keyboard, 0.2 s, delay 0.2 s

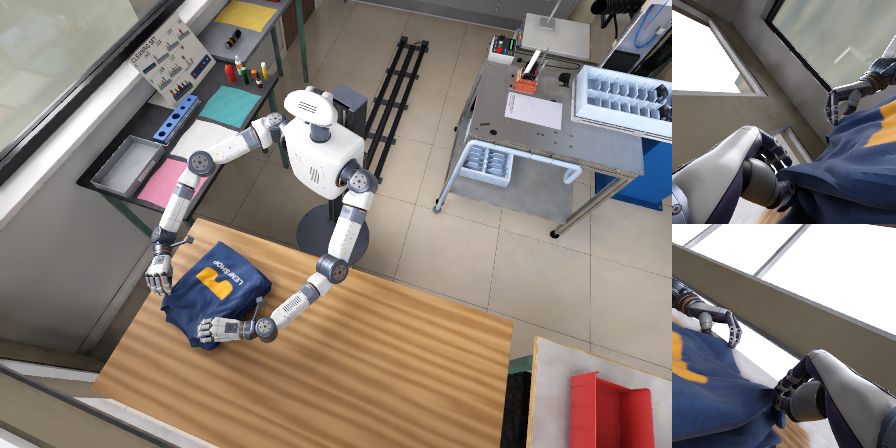R -629 1221 376, 14 59 -79, 10 -81 -58, 0, tips 15 39 125, 22 52 126, 4 50 125, -13 47 122, -27 49 110. L -464 1223 247, -81 59 0, 59 81 0, 15, tips 15 -31 124, 21 -61 125, 4 -60 125, -13 -61 121, -28 -63 110. Base. Camera 1333, -1 88 48, 100 1 0

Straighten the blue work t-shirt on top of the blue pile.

L> d1 x9 thumb 0 -2 0
